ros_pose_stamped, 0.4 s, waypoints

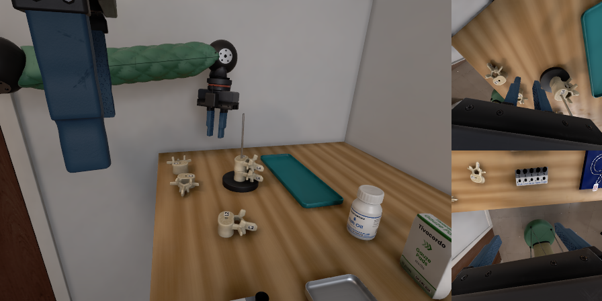R 636 77 289, 0 0 -100, 0 -100 0, 110. L 888 537 117, -11 -9 -99, 64 -77 0, 26. Camera 659 -124 337, 34 87 -37, 93 -36 2
right_pose: {position: {x: 0.6362, y: 0.0770, z: 0.2889}, orientation: {x: 1.000, y: 0.000, z: -0.001, w: 0.001}}
right_gripper: {position: 0.1100}
left_pose: {position: {x: 0.8878, y: 0.5366, z: 0.1174}, orientation: {x: 0.937, y: 0.342, z: -0.065, w: 0.024}}
left_gripper: {position: 0.0259}

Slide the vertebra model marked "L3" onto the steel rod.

right_pose: {position: {x: 0.6365, y: 0.0766, z: 0.2889}, orientation: {x: 1.000, y: 0.000, z: -0.001, w: 0.000}}
left_pose: {position: {x: 0.8202, y: 0.5863, z: 0.0933}, orientation: {x: 0.815, y: 0.575, z: -0.056, w: 0.040}}
